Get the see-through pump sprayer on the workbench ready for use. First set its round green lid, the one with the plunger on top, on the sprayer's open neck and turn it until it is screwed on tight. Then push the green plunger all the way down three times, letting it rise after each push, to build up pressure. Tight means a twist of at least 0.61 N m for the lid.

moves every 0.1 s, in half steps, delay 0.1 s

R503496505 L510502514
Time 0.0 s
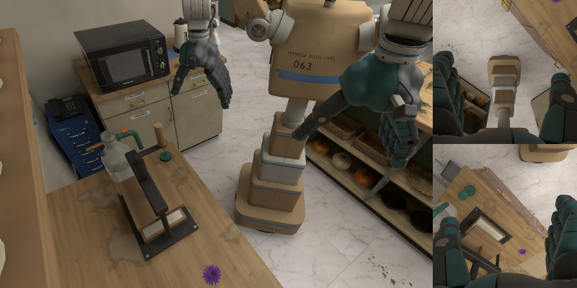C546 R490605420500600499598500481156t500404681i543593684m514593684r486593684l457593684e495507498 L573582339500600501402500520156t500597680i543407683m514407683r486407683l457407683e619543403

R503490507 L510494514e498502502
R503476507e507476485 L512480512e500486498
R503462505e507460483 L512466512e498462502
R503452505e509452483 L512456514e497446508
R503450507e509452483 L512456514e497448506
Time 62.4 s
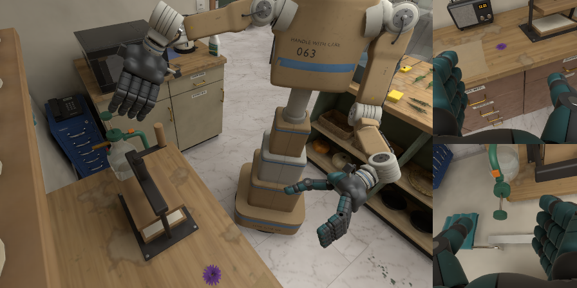C546 R432601406443581486528503404110t500430680i543566683m514566683r486566683l457566683e463580491 L574658337414538467469511594150t500590680i543414683m514414683r486414683l457414683e658643437

hold
hold
R500496503
R499496501
hold
hold
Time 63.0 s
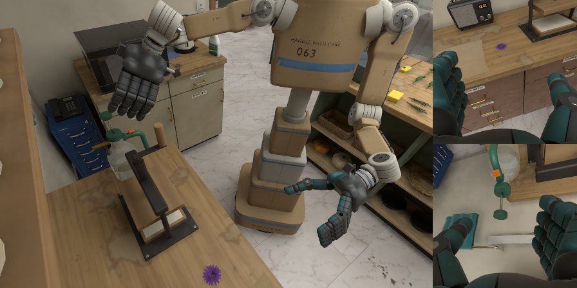C546 R432601406443581486528504404110t500430680i543566683m514566683r486566683l457566683e463580491 L574658337414538467469511594150t500590680i543414683m514414683r486414683l457414683e658643437

hold
hold
hold
hold
hold
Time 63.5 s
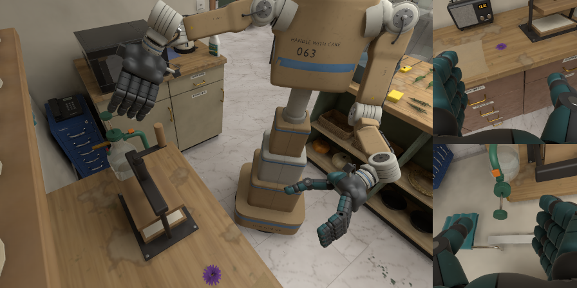C546 R432601406443581486528504404110t500430680i543566683m514566683r486566683l457566683e463580491 L574658337414538467469511594150t500590680i543414683m514414683r486414683l457414683e658643437

hold
hold
hold
hold
hold
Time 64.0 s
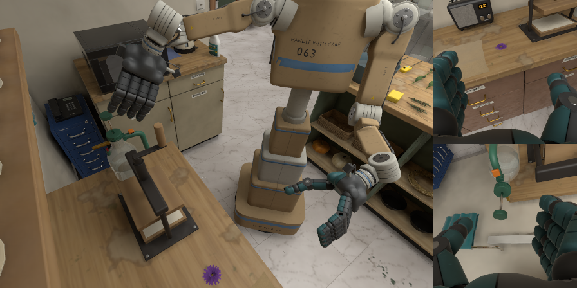C546 R432601406443581486528504404110t500430680i543566683m514566683r486566683l457566683e463580491 L574658337414538467469511594150t500590680i543414683m514414683r486414683l457414683e658643437

done
